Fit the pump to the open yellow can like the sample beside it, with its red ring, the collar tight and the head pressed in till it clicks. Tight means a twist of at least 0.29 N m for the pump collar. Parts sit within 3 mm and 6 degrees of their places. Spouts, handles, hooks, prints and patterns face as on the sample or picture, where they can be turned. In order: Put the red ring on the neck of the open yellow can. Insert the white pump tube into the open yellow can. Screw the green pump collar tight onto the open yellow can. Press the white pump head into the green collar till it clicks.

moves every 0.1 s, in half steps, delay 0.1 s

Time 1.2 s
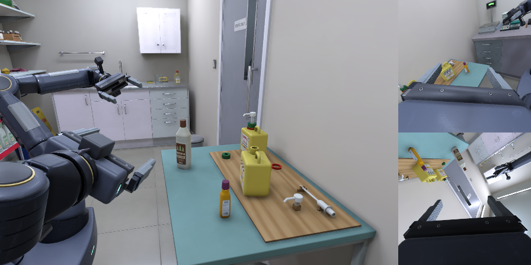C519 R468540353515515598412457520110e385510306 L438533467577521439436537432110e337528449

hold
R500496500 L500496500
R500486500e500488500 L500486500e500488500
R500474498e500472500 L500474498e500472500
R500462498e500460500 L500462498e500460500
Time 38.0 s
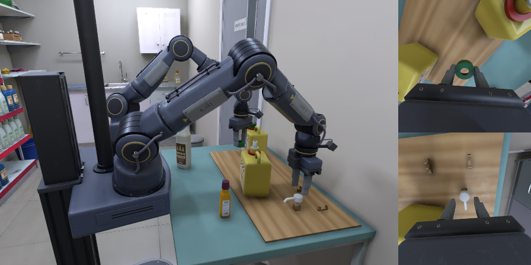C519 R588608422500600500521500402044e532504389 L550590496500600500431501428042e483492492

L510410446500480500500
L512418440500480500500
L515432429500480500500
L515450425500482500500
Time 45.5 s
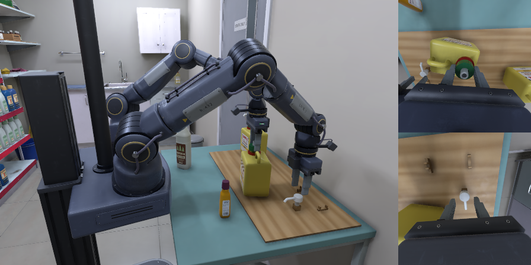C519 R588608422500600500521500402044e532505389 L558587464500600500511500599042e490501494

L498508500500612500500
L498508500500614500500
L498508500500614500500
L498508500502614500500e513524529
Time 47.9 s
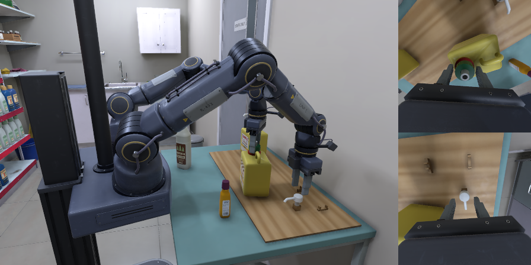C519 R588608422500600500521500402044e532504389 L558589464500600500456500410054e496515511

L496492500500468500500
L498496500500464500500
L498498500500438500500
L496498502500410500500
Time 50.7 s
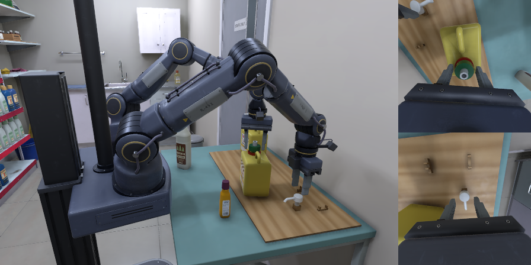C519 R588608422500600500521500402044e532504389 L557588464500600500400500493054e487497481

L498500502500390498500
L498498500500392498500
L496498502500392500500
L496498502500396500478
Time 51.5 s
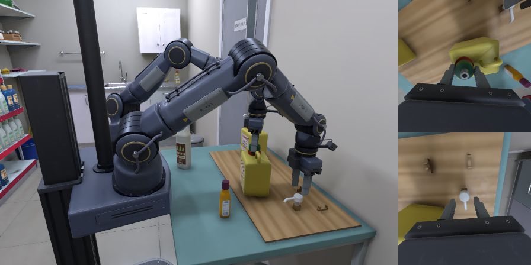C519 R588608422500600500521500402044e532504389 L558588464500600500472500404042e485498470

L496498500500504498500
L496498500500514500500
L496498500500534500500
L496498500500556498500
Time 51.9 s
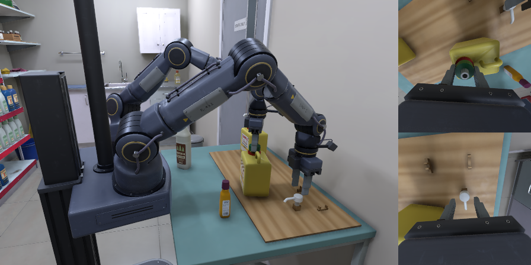C519 R588608422500600500521500402044e532504389 L558588464500600500456500410042e485498469

L496498500500580500500
L496498500500598500500
L496498500500608500500
L496498500500610500500
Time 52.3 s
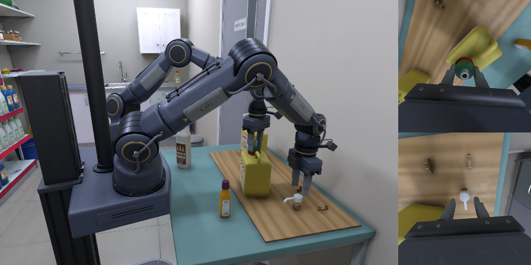C519 R588608422500600500521500402044e532504389 L558588464500600500412500452042e486497474

L496498500500608500500
L496498500500610500500
L496498500500608500500
L496498500500606500500
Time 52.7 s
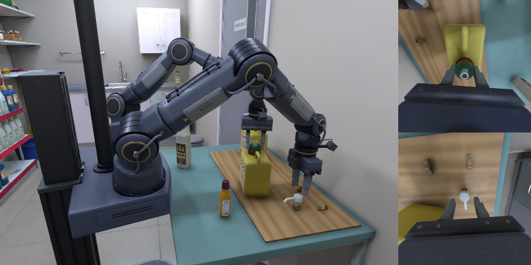C519 R588608422500600500521500402044e532504389 L558588464500600501405500531042e487497481

L496498500500608500500
L496498500500610500500
L496498500500608500500
L496498500500608500500
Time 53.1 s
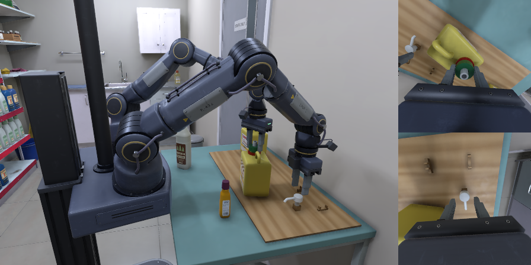C519 R588608422500600500521500402044e532504389 L557588464500600500464500593042e489498487

L496498500500610500500
L496498500500608500500
L496498500500606500500
L496498500500608500500
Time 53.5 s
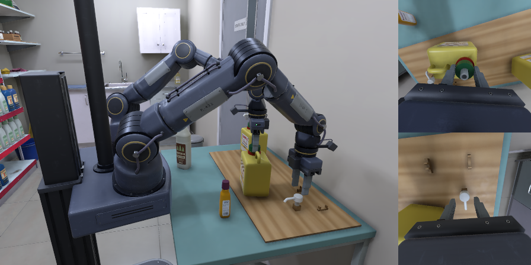C519 R588608422500600500521500402044e532504389 L557588464500600500543500590042e490500493

L496498500500608500500
L496498500500606500500
L496498500500606500500
L496498500500608500500
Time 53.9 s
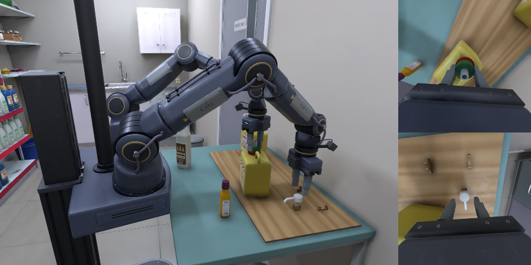C519 R588608422500600500521500402044e532504389 L558588464500600500591500542042e491503498

L496498500500608500500
L496498500502608500500
L496498500502606500500
L496498500500608500500
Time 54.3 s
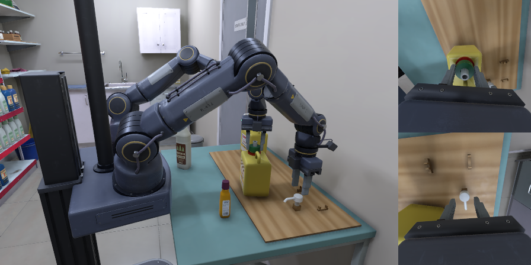C519 R588608422500600500521500402044e532504389 L558588464500600500593500464042e493506502

L496498500500608500500e509524522
L496498500500608500500
L496498500500608500500
L496500500500610500500
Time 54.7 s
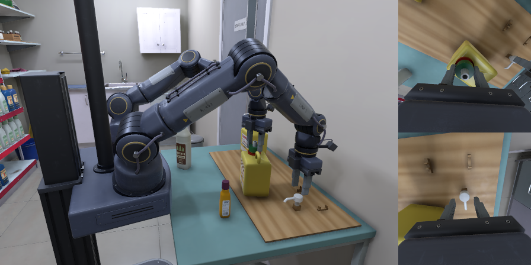C519 R588608422500600500521500402044e532504389 L558588464500600500540500408042e494510507

L496498500500608500500e511528520
L496498500500600500500
L496498500500562500500
L496498500500524500500
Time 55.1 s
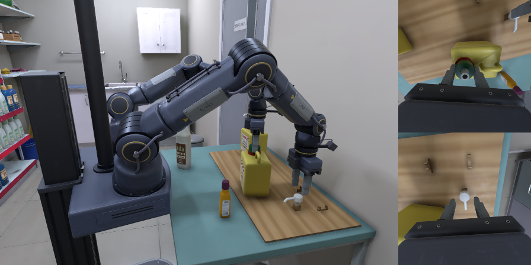C519 R588608422500600500521500402044e532504389 L558589464500600500473500404042e496514510

hold
hold
L496498500500526500512
L496498500500548500500
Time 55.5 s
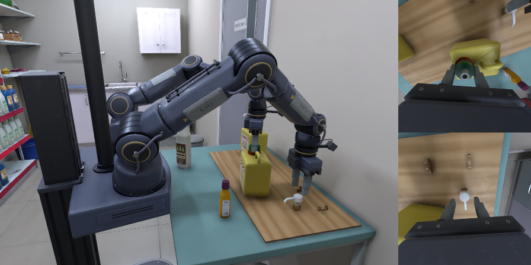C519 R588608422500600500521500402044e532504389 L558589464500600500466500406042e496514510

L496498500500536500500
L496498500500514500500
hold
hold
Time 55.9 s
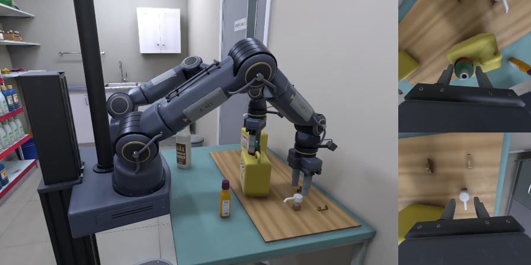C519 R588608422500600500521500402044e532504389 L557589464500600500450500413054e496515511

hold
hold
L498498502500472498500
L498498504500442498500
L498498504500416500500
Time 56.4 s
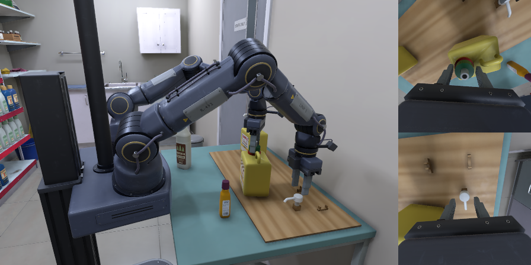C519 R588608422500600500521500402044e532504389 L557588464500600500469500405054e496513510

L498500502500400500500e500494488
L498498502500392500500
L498498500500388500500
L498498500500390500500
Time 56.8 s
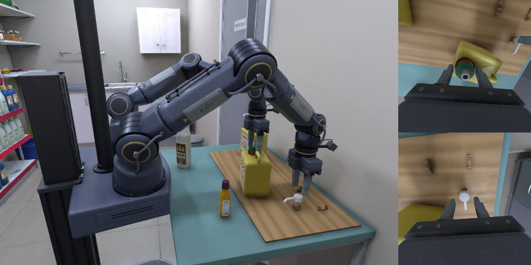C519 R588608422500600500521500402044e532504389 L558589464500600500554500416054e495511507

L498498500500390500500
L496498502500392500500
L498498502500392498500
L498498502500392500500
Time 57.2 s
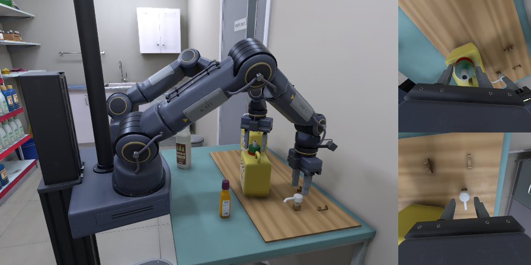C519 R588608422500600500521500402044e532504389 L558589464500600500596500471054e493507503

L496498502500390500500
L496498502500390500500
L496498500500392500500e497492484
L498498500500392500500
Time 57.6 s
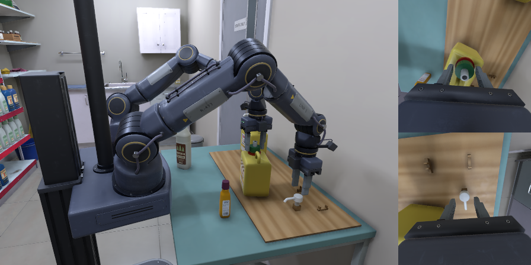C519 R588608422500600500521500402044e532504389 L557589464500600500587500549054e492504499

L498498502500390500500
L498498502500388500500
L496500500500388500500
L498500500500390500500
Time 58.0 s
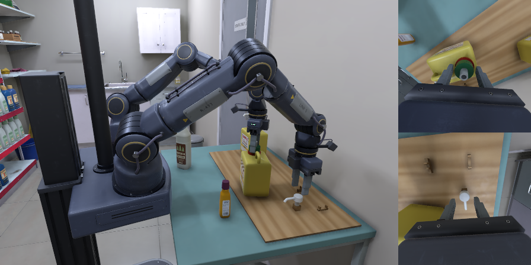C519 R588608422500600500521500402044e532504389 L558589464500600500513500599054e491501494

L498498502500390500500
L496498502500392498500
L496498502500392498479
L496498500500408500500
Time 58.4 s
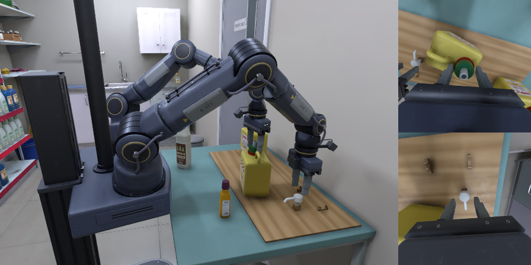C519 R588608422500600500521500402044e532504389 L557589464500600500445500584054e489499488

L498498500500430500500
L498498502500460500500
L498498502500490500500
L498498502500506500500
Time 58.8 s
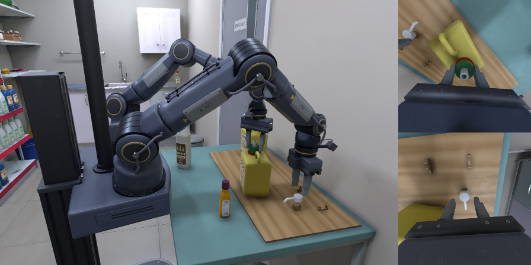C519 R588608422500600500521500402044e532504389 L558589464500600500421500562042e488498485

L498498502500514500500
L498498502500532500500
L498498502500556500500
L496500502500580500500
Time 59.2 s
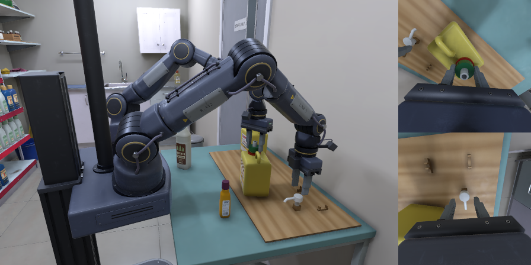C519 R588608422500600500521500402044e532504389 L558589464500600500439500579042e489499487

L496500502500596500500
L496500502500604500500
L496500502500608500500
L496500502500606500500
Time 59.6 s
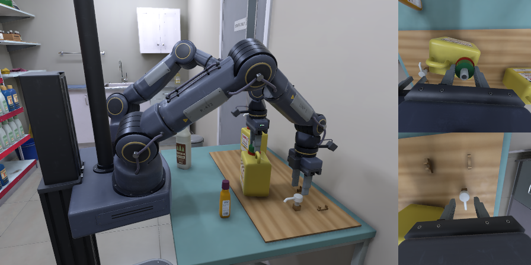C519 R588608422500600500521500402044e532504389 L558589464500600500509500600042e490500493

L496500502500606500500
L496500502500608500500e511518530
L496500502500608500500
L498500502500606500500
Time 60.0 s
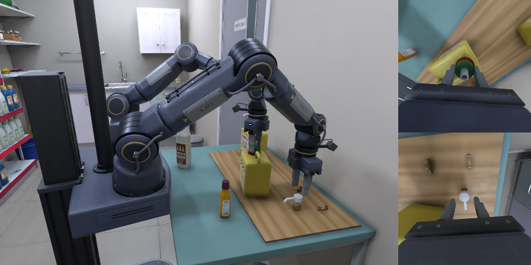C519 R588608422500600500521500402044e532504389 L558589464500600500583500556042e492503498

L498500502502606500500
L498500504502608500500
L498500504502608500500
L498500504502608500500
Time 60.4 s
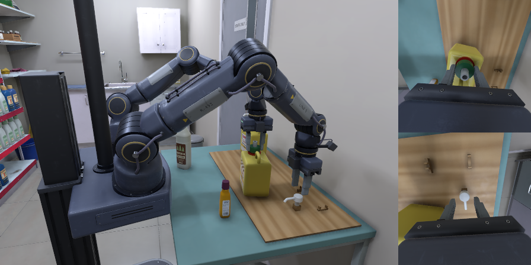C519 R588608422500600500521500402044e532504389 L557589464500600500598500481042e493506503

L498500504502602500500
L498500504502590500500
L498500504502566500500
L498500504502538500500
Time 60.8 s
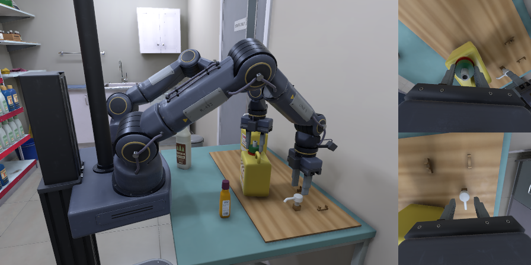C519 R588608422500600500521500402044e532504389 L557589464500600500573500432042e494509506

hold
L498500504502502500500
hold
hold
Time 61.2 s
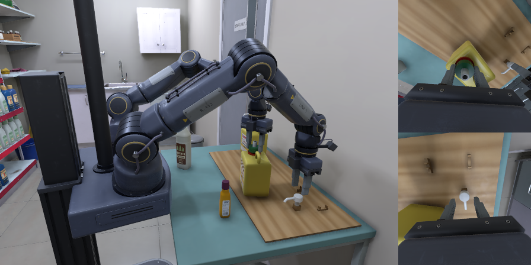C519 R588608422500600500521500402044e532504389 L557589464500600500568500427042e494509506

L498500502502502500500
L498504502502514500500
L498510504502528500500
L498512504502536500500
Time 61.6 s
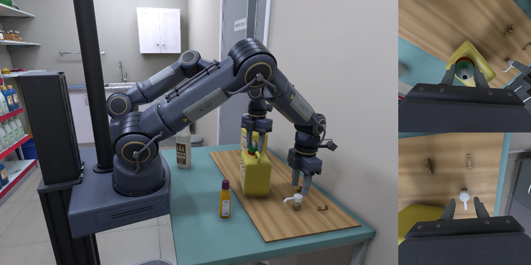C519 R588608422500600500521500402044e532504389 L557589464500600500560500420042e494510506

L498514504502538500500
L498514504502538500500
L498512502502538500500
L498512502502540500500
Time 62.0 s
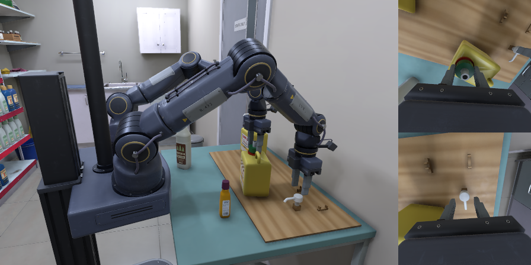C519 R588608422500600500521500402044e532505389 L557589464500600500533500406042e495511507

L498512502500540500500
L498498500500500500500
hold
hold
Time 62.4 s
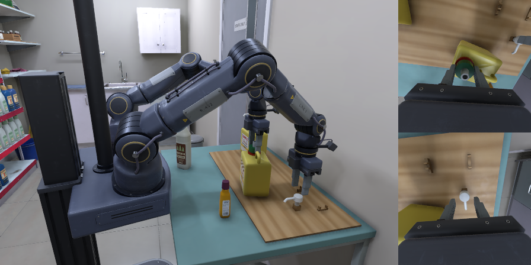C519 R588608422500600500521500402044e532505389 L557589464500600500528500404042e495511508

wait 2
L498500500500498500500
L498504500500504500500
L498508500500510500500
hold
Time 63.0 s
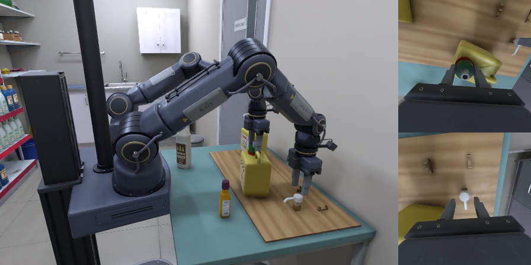C519 R587608422500600500521500402044e532504389 L557589464500600500526500404042e495511508

hold
L498504500
L498502500500504500512
L498500500
hold
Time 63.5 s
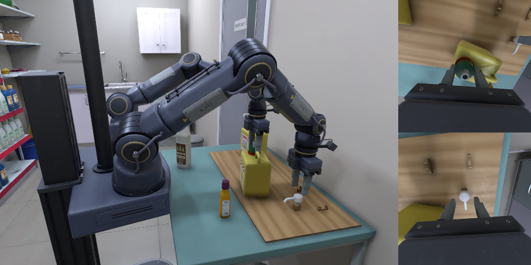C519 R588608422500600500521500402044e532505389 L558589464500600500525500403053e495511508

hold
hold
hold
hold
R498516500 L498480502
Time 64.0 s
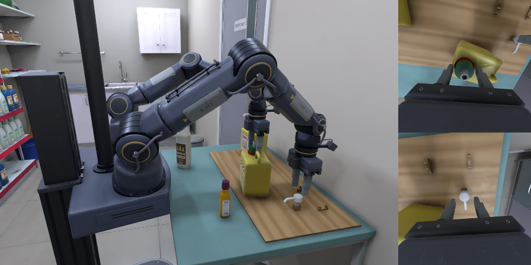C519 R588608422500600500521500402044e532504389 L557589464500600500524500403054e495511508

R498534502 L496460502
R496542502 L494448504
R496540500 L490448508500500498500
R496532500 L481450519500500494500
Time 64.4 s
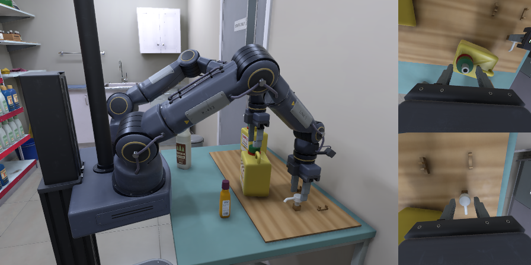C519 R587617422500600500521500402044e534509390 L556578465501600500524500403054e492507508

R498520500500500500474 L469456533502500490500
R498508502 L456458546503500486500
L446462556503500482500
L439466566503500480500
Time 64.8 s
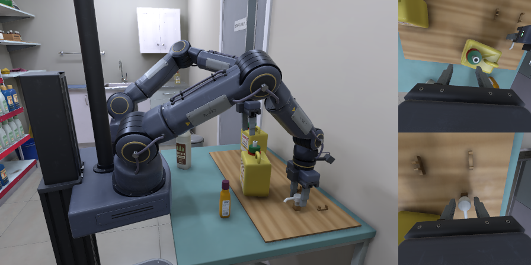C519 R587619423500600500521500402030e536510391 L547570475513599502524499403054e480496518

L435468567503500480500
L435470569503500478500
L435472569505500478500
R498498500 L437474566505500480500
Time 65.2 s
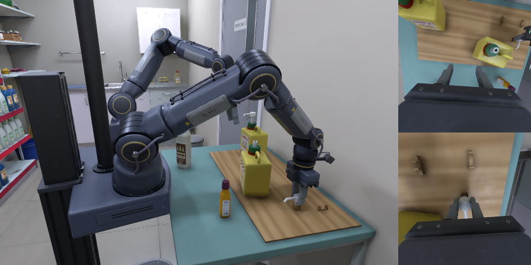C519 R587619423500600500521500402027e536510391 L536565488527596504523497403054e458484527

L442474560503500482500
L450478550503500486500
L458482542502500488500
L467486535502500490500
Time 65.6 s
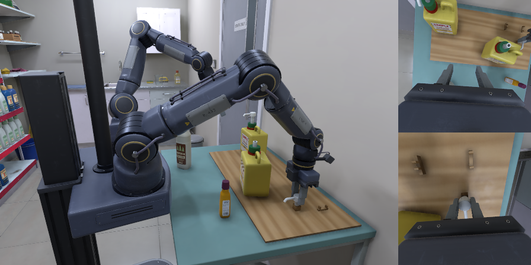C519 R587619423500600500521500402027e536510391 L525560500538592506523497403054e437477528

L473488527502500492500
L483492515
L494496504500500498500
hold
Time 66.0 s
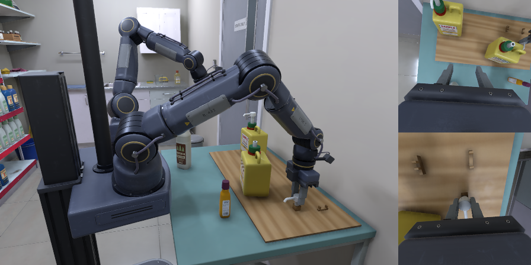C519 R587619423500600500521500402027e536510391 L522559503542591506523496403054e430476527

L498500500
R498496500
R498482500
R498464500
R498448500
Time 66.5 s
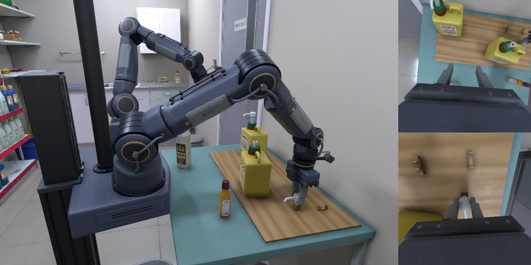C519 R588617423500600500521500402027e534508390 L522559503542591506523496403054e430476527

R496434502
R490422510500502500500
R483414519500506500500
R475408533500510500500
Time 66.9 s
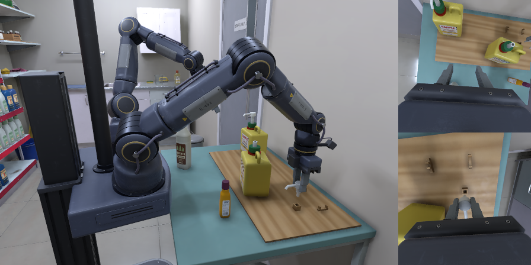C519 R586600425500600500519500402027e528500390 L522559503542591506523496403054e430476527

R466406543500510500500
R462408547500510500500
R462408549500512500500 L498498500
R458412554500512500500e468470511
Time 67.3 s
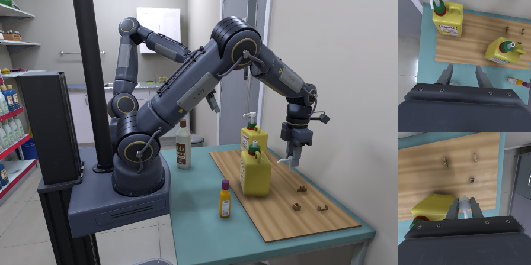C519 R580582433501600500512500401027e520490392 L522559504542591506523496403054e430476527

R454422562500512500500
R447438570500512500500
R443454574500512500500
R441474574500510500500
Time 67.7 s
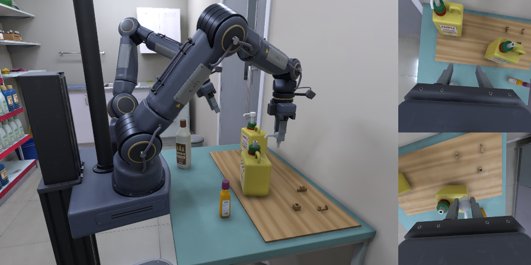C519 R570567447501600500503500400027e514485397 L522559504542591506523496403054e430476527

R445492570502508500500
R454508560502506500500
R466518545500504500500
R479524527
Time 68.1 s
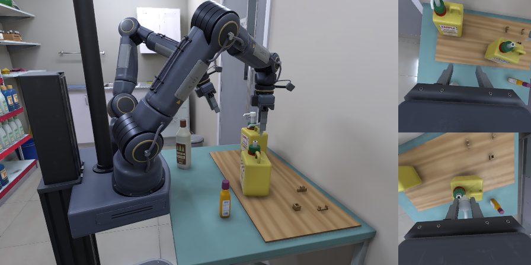C519 R559566461501600500498500400027e512484403 L522559504542591506523496403054e430476527

R487526514
R494516504
hold
hold
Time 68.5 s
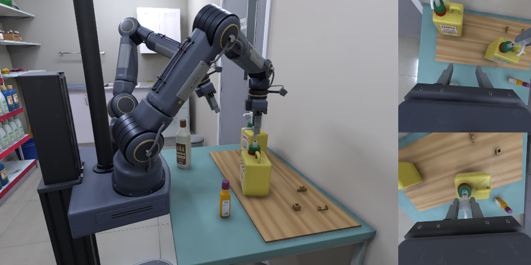C519 R557571464501600500497500400027e513485405 L522559504542591506523496403054e430476527

hold
hold
R500498496
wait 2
R498500498
